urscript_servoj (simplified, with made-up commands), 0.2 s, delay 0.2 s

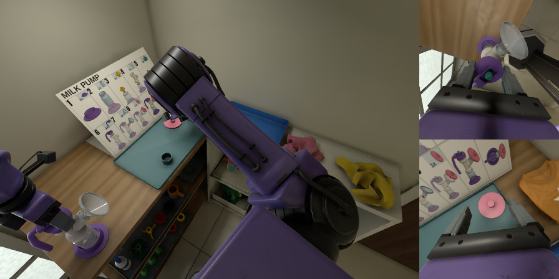R joints 119 -7 -30 91 -60 30 -117, 659 -410 838, 69 -12 -71, -17 -99 0, 84. L joints 101 34 84 103 65 107 -31, 471 81 937, 1 0 -100, -91 -41 -1, 58. Torso joints 689. Base. Camera 103 -56 1402, 45 -47 -76, -72 -69 0
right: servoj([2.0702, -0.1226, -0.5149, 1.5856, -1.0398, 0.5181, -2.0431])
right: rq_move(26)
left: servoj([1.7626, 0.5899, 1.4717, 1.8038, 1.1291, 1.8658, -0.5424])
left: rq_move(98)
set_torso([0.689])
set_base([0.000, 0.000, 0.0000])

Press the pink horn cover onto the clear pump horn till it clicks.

right: servoj([1.9116, -0.0571, -0.4982, 1.3809, -0.9954, 0.4697, -2.0411])
right: rq_move(145)
left: servoj([1.7574, 0.5912, 1.4701, 1.8048, 1.1286, 1.8615, -0.5415])
left: rq_move(132)
set_base([0.000, 0.000, 0.0005])
